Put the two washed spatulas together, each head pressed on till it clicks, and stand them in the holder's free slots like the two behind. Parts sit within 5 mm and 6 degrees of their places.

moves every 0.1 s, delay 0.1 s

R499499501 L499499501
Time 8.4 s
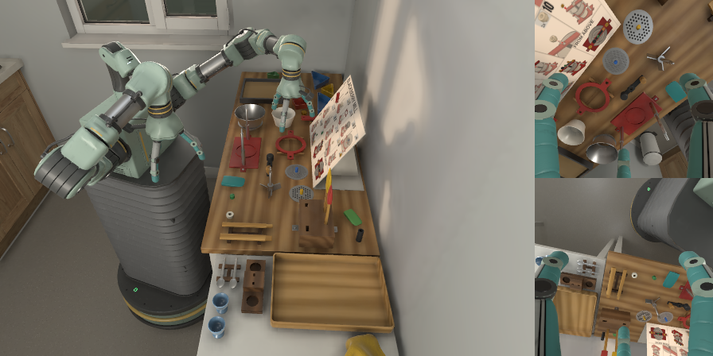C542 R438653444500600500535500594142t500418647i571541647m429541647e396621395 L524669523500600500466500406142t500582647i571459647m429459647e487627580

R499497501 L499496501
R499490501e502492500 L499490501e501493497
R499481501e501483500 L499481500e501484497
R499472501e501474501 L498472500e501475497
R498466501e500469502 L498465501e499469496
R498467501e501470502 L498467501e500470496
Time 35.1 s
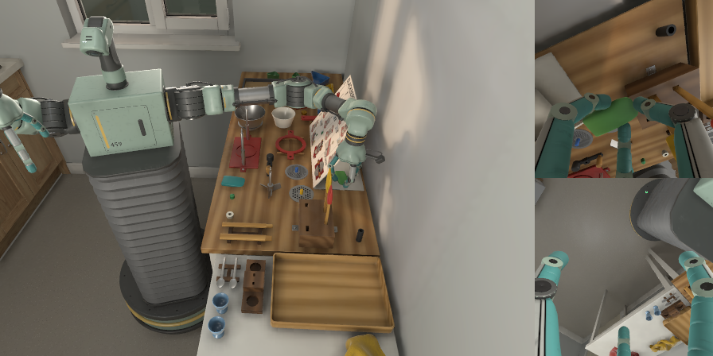C542 R353631425500600500597500522142t500418647i571541647m429541647e289599433 L567695470489599489508490401034t500522646i524487646m476487646e531650531

L482428487486509511500i491503497m509504497
L477431484485509512500e499479484
L472434481483510512500e500478485
L466440478482510513500
L461446476481510513500
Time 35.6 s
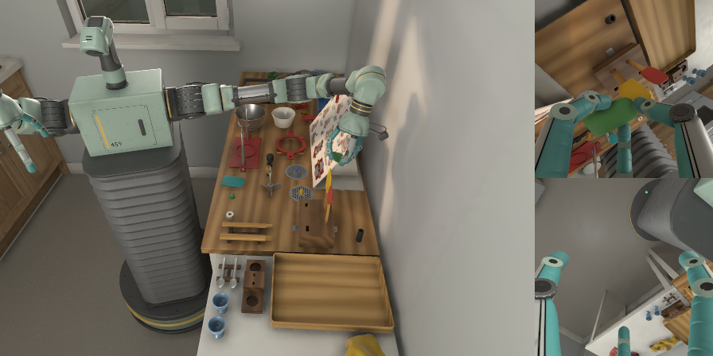C542 R353631425500600500597500522142t500418647i571541647m429541647e289599433 L559667463471592472499471404034t500522646i523487646m476487646e531643525

L455453473480510513500
L450460471479509512500
L445469470479509512500
L441476470478508512500
L438483470478508512500
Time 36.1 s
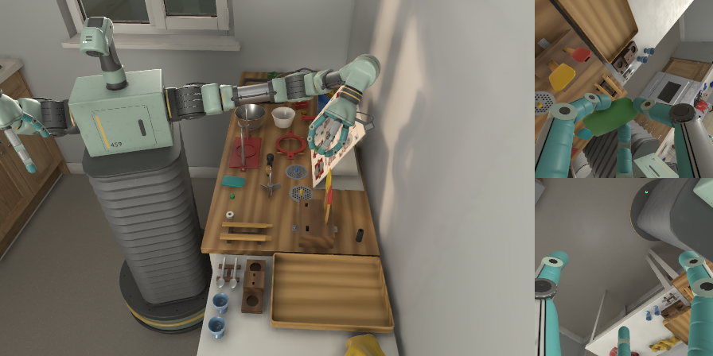C542 R353631425500600500597500522142t500418647i571541647m429541647e289599433 L540651451452575454494445417034t500522646i523487646m476487646e531642525

L435488469477508512500
L433493470477507511500
L433498470476506511500
L434502472476505511500
L436505474476505511500
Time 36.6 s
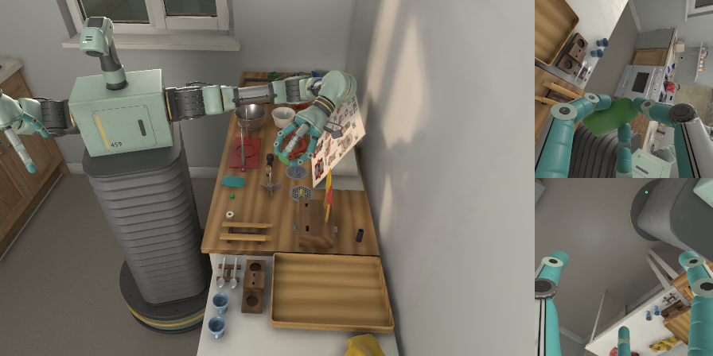C542 R353631425500600500597500522142t500418647i571541647m429541647e289599433 L514647438437551441496422438034t500522646i523487646m476487646e531648532

L440507476476504511500
L445508479476503510500
L454509482477502509500i491503497m510503497
L463509486480501507500
L473507490485501506500
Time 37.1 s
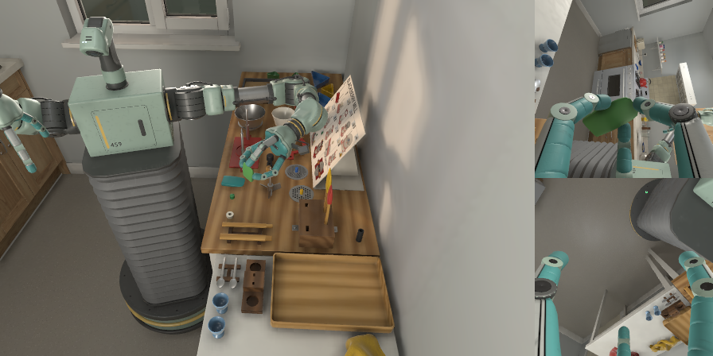C542 R353631425500600500597500522142t500418647i571541647m429541647e289599433 L492649429429520433505406466034t500522646i523487646m477487646e530652537

L482504494490500504500
L489502498494500502500
hold
L497499501
hold
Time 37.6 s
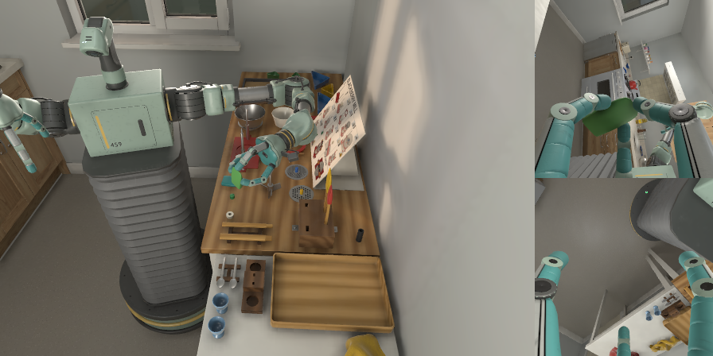C542 R353631425500600500597500522142t500418647i571541647m429541647e289599433 L486650427428509432509403477034t500521646i523486646m477487646e530653537

hold
B500499503
B499497510
B498494521
B498490534
B498487545
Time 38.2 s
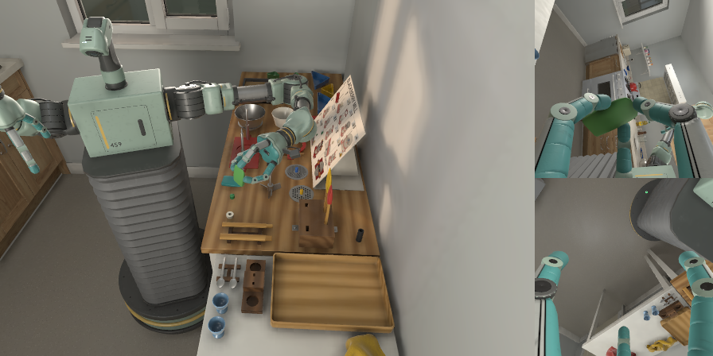C542 R355631424500600500597500526142t500418647i571541647m429541647e290599431 L488650431430509429510403477034t500521646i523486646m477487646e528653541

B497484556
B496482564
B496479572
B496477577
B495476582
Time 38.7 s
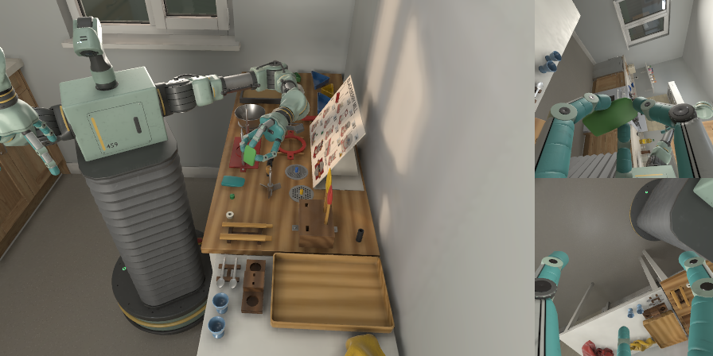C542 R366631419500600500589500546142t500418647i571541647m429541647e300599413 L495650454447509416515403480034t500521646i523486646m477487646e512653568

B495476585
B496475586
B496475584
B496476581
B496478576
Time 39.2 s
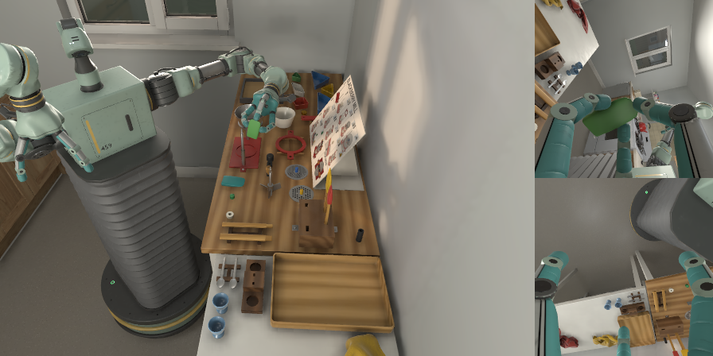C542 R382631416500600500572500570142t500418647i571541647m429541647e321599391 L495650487474509404520403485034t500521646i523486646m477487646e478653601

B496480570
B496482562
B497485554
B498488543
Lt500497498i490503496m510504496 B498491532
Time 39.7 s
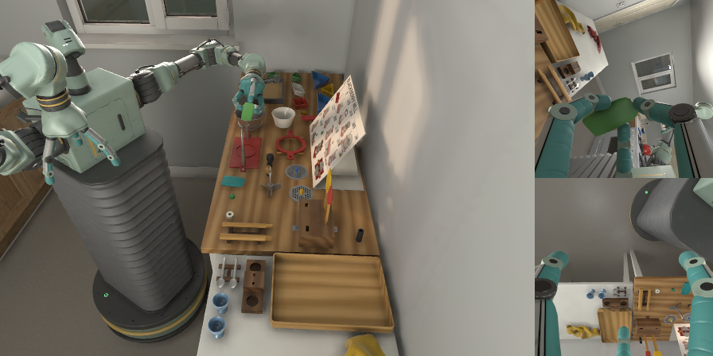C542 R395631417500600500554500584142t500418647i571541647m429541647e342599379 L489650511496509401523403490034t500521646i523486646m477487646e446653620

B498494520
hold
Lt500496499i490503497
hold
hold
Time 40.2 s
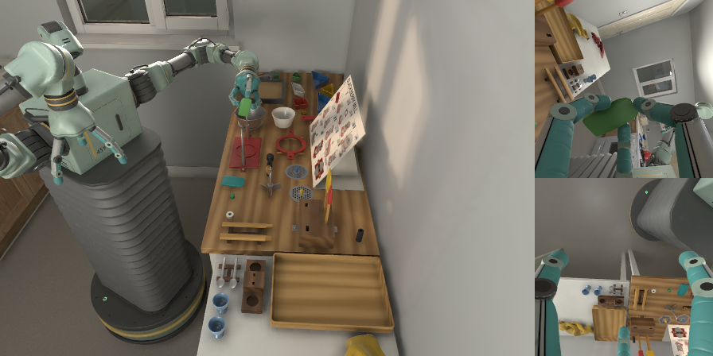C542 R398631418500600500550500587142t500418647i571541647m429541647e348599376 L487650516501509400523403491034t500522646i523486646m477487646e436653623

hold
hold
R499500500t500501500i499500500m501500500
R504504502500502500500t500509500i492496500m508496500
R511509504500504500500t500512500i490494500m510494500
R520516507500507500500t500511500i491494500m509494500
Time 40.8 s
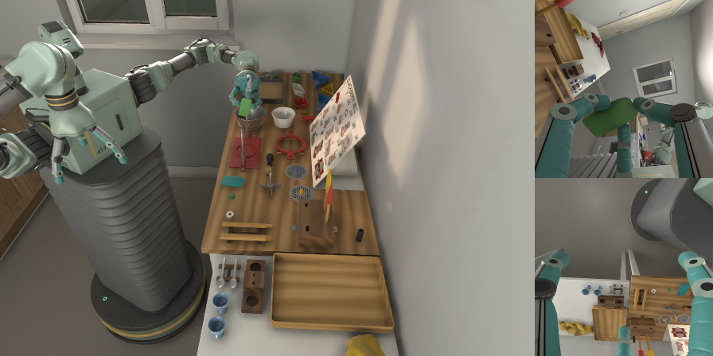C542 R398631418500600500550500586142t500420647i569540647m431540647e348599376 L487650516501509400523403491034t500522646i523486646m477487646e436653623

R528522510500509500500t500508499i491495499m509495499
R533526512500509500500t500506500i491495500m509495500
R535528513500509499500t500505500i491495500m509495500
R535529513500508499500t500506500i490494500m510494500
R534529513500507499500t500507500i490494500m510494500
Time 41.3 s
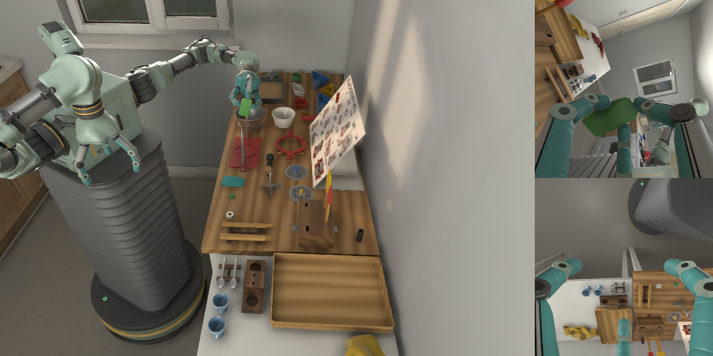C542 R409640421499600500559500580110t500435647i553531647m447531647e360603377 L487650516501509400523403491034t500522646i523486646m477487646e436653623

R534529513500506500500t500508500i490494500m510494500
R534529513500506500500t500508500i490494500m510494500
R534529513500506500500t500508500i490494500m510494500
R534529513500506499500t500508500i490494500m510494500
R534529513500505499500t500508500i489494500m511494500
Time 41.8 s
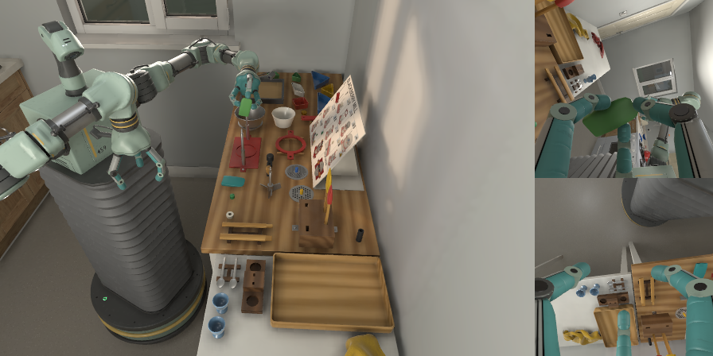C542 R424652427499600500567501575080t500446647i539523647m461523647e375609379 L487650516501509400523403491034t500522646i523486646m477487646e436653623

R534529513500505499500t500511500i489494500m511494500
R534529513501505499500t500512500i490494500m510494500
R534529513501505499500t500512500i495497500m505497500
R534529514500505499500t500512500i497498500m503498500
R533530514500505499500t500501499i497498499m503498499
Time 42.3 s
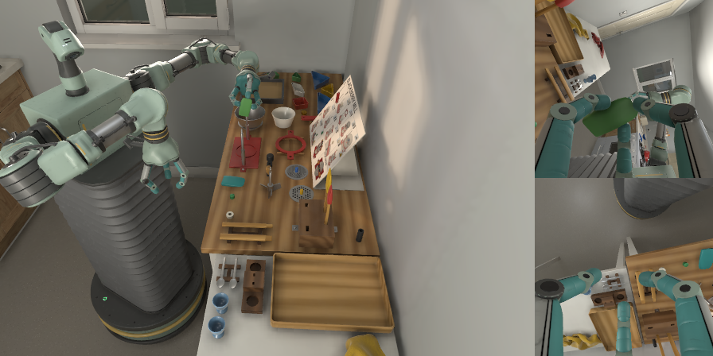C542 R438664432500600500572500569048t500462647i525515647m475515647e388616384 L487650516501509400523403491034t500522646i523486646m477487646e436653623

R533530514500505499500t500503499i493496498m507496498
R533530513500505500500t500505500i499500500m501500500
R533530513500505500500t500505500i497498499m503498499
R533530513500506500500t500507499i494497498m506497498
R533530514500506499500t500500501i502501500m498501500
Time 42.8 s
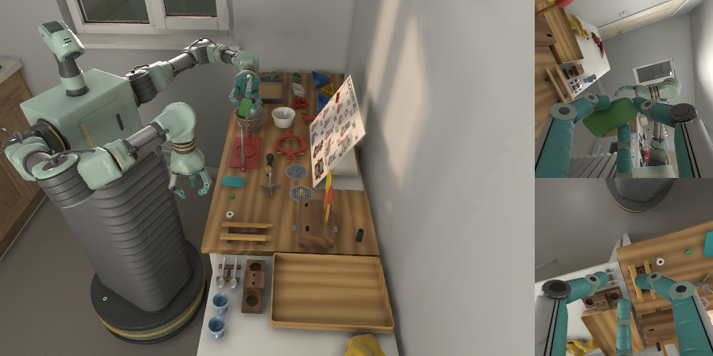C542 R452676437499600500576500564037t500470646i521512646m479512646e399624391 L487650516501509400523403491034t500522646i523486646m477487646e436653623

R532530514500506499500t500501500i504502501m496502501
R532530514500506499500t500500501
R532531514500506499500
R532531514500506499500
R531532513500507499500
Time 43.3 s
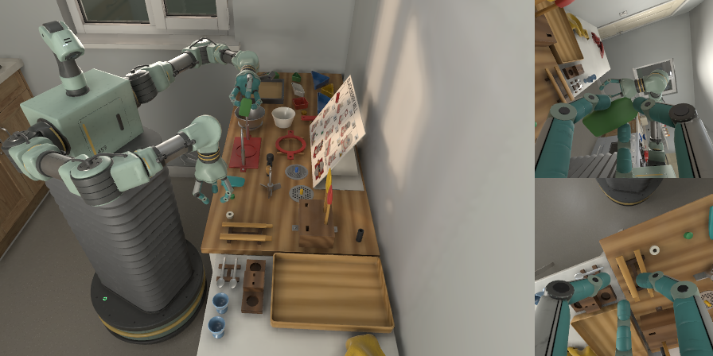C542 R466689443500600500582500558038t500472647i523513646m477513646e410633400 L487650516501509400523403491034t500522646i523486646m477487646e436653623

R530533513500508499500
R529533513500509499500
R524529511500508499500
R518523508500507499500
R510513505
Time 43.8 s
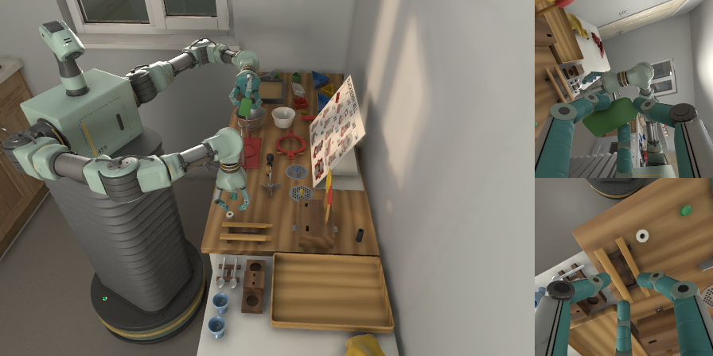C542 R479702448500600500587500549038t500473647i524514646m476514646e418642412 L487650516501509400523403491034t500522646i523486646m477487646e436653623

R504506502 Lt500497499m510502496
hold
Lm510502497
R498499499500500500500 Lm510503497
hold
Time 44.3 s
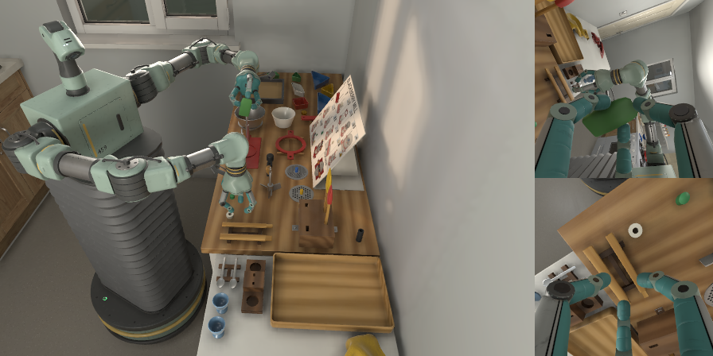C542 R482706449501600500589500545038t500473647i524514646m476514646e419645415 L487650516501509400523403491035t500522646i524486646m477486646e436653623

hold
R500505500
R501512500
R505525500
R507536499
R508543499 Li489503496
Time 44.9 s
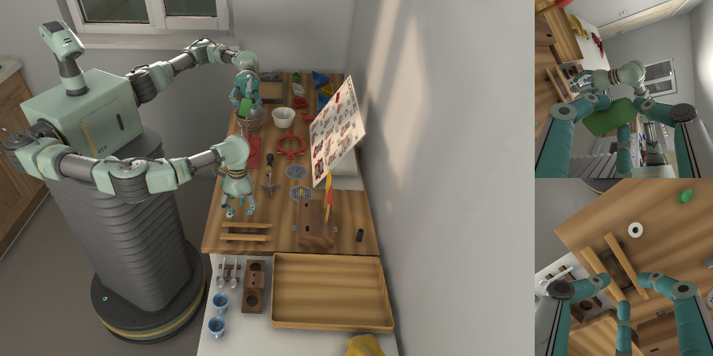C542 R483710449500600500589500545038t500473647i524514646m476514646e420647416 L487650516501509400523403491035t500522646i524486646m477486646e436653623

R506545499
R503539499
R501531499
R499521500
R499512500
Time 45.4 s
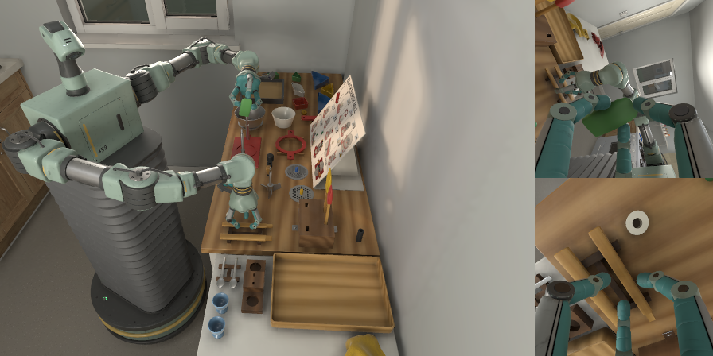C542 R486726449500600500589500545038t500473647i524514646m476514646e421658420 L487650516501509400523403491035t500522646i523486646m477486646e436653623

R498505500
hold
hold
hold
Rt500505500i497498500m503498500
Rt500509500i493496500m507496500
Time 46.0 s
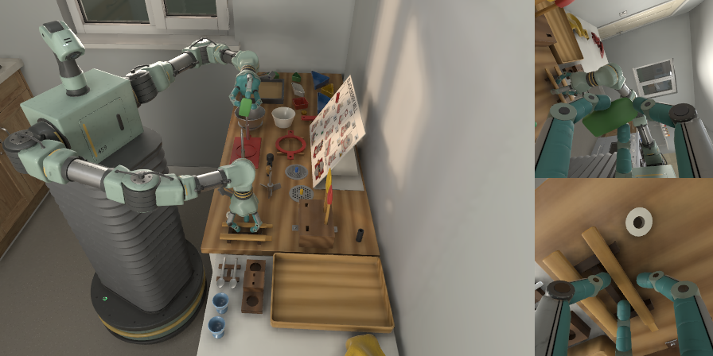C542 R486730449500600500589500545038t500473647i524514646m476514646e421660420 L487650516501509400523403491035t500522646i523486646m477486646e436653623

Rt500504499i495497499m505497499
Rt500503500i498499500m502499500
Rt500504500i496498500m504498500
hold
hold
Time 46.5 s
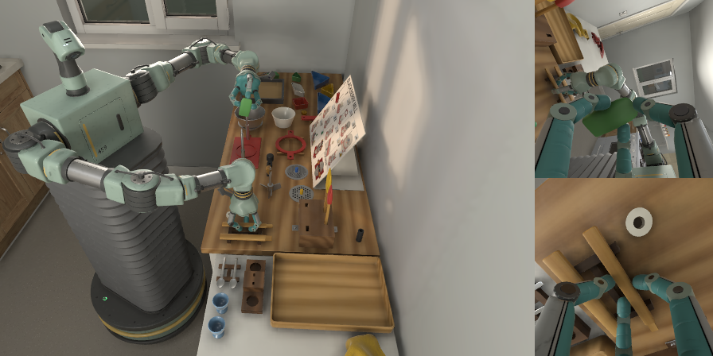C542 R486730449500600500589500545026t500480647i519511646m481511646e421660420 L487650516501509400523403491035t500522646i523486646m477486646e436653623

Rt500502499i497498499m502499499
Rt500505497i493496496m505497497
Rt500506497i491495495m507497496 Lm509504497
Rt500506497i490494495m508497496
R498499500t500505498m507499498 Lm510504497
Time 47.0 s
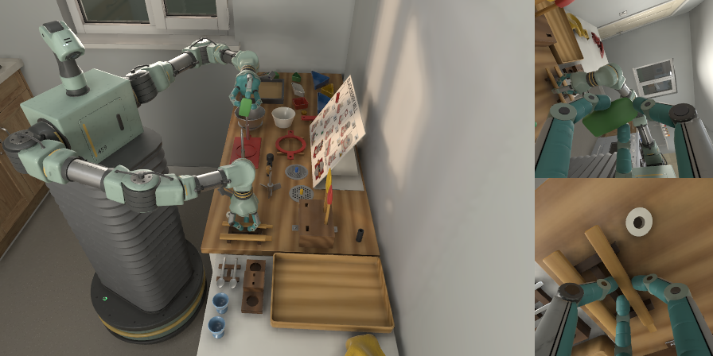C542 R486730449500600500589500545019t500484646i517510646m485507645e421660420 L487650516501509400523403491035t500522646i523486646m477486646e436653623

Ri492494496m505500499
Rm505502499 Li490503497
Ri492493496
hold
hold
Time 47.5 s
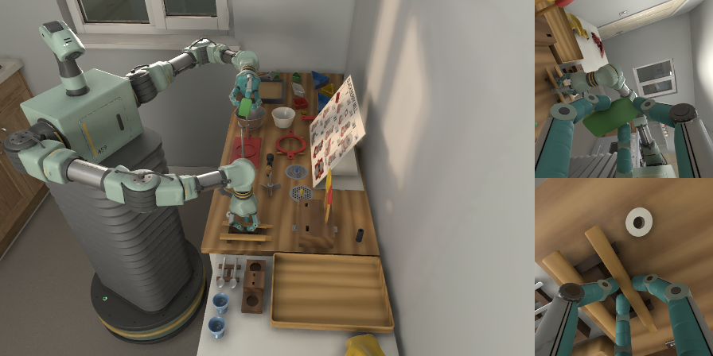C542 R486730449500600500589500545017t500485645i517510646m486507645e421660420 L487650516501509400523403491035t500522646i523486646m476487646e436653623

hold
hold
R497497499
R496497499m505502499
Lm511503496
hold
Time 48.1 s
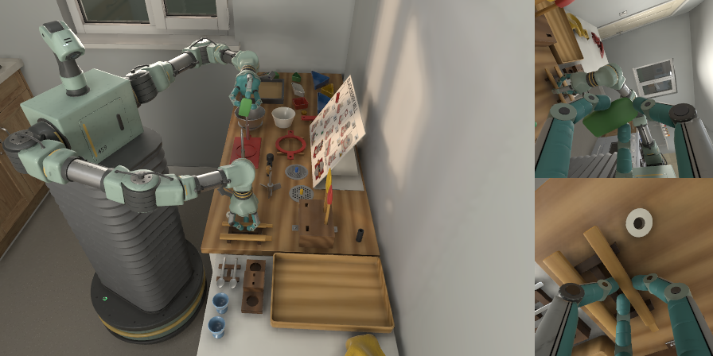C542 R486730449500600500589500545017t500485645i517510647m487507645e421660420 L487650516501509400523403491035t500522646i523486646m476487646e436653623

R498498500i491495496m505498498
Lm510503497
hold
R498497500 L498498499
R498493500502499500500 L498498497
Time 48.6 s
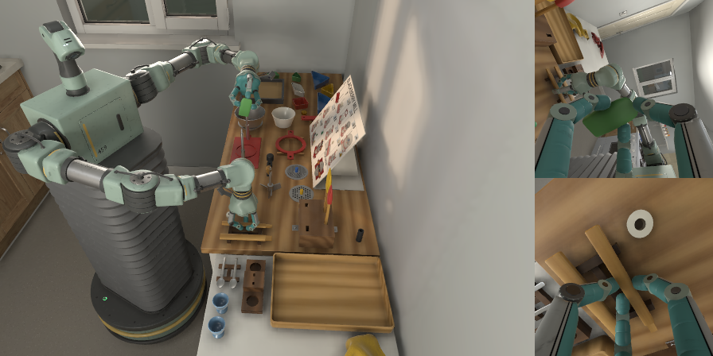C542 R485729449500600500589500545016t500485645i517510647m487506645e421660420 L487650516501509400523403491035t500522646i523486646m476487646e436653623

R498487500504497500500 L498498495
R497481501508494500500 L498497491
R497477501511491499500 L498496487500501500500m511503496
R496474502515488499500i491494496m505501498 L498496484
R496474503518486498500 L499495481
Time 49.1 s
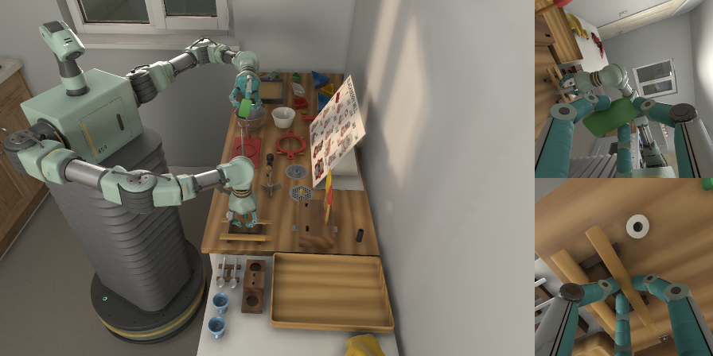C542 R485725449500600506587497550016t500485645i517510647m487505645e420658417 L487650514501509400523403491035t500522646i523486646m476487646e437652623

R495474504520484497500 L499495481i490504496
R495476505520484496500 L499495480m510503497
R494476505520484495500 L498495481
R494476506520484494500 L498495480
R494476506521484493500i492493496m505502499 L498495481i490503497
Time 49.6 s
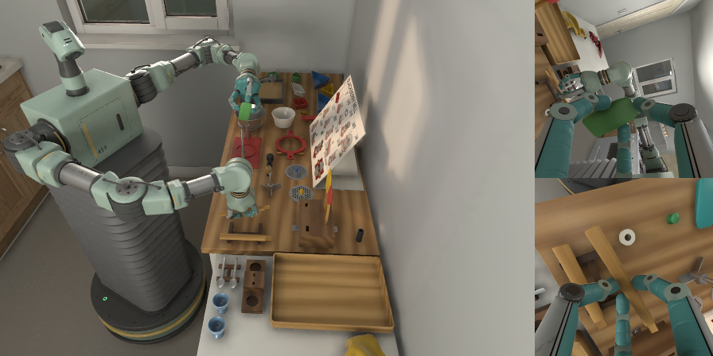C542 R484715452500595532574479563016t500485645i517510647m488505644e417658409 L487649507500509400523403491034t500522646i523487646m477487646e442650619

R495477507521485492500 L499495480
R495478507521485492500 L499496480500501500500
R495478508521486491500 L499496480m511503496
R494478508521486490500i490495496m504499498 L499496481
R494478508521487489500 L499495481
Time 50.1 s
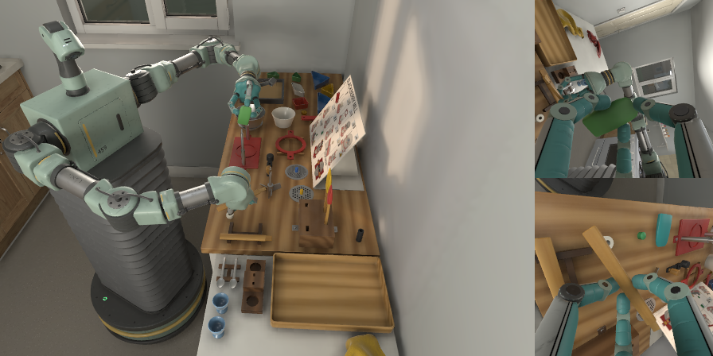C542 R483706455500582557556453568016t500485645i518510647m488506645e414661404 L487648499499509400523403491035t500522646i523486646m477487646e447648615

R494478508520488489500 L498495481m510503497
R494479508520489488500 L498495480
R494480509521489488500 L498495480
R495481509521490487500 L499495480
R495482509521491486500 L498495480
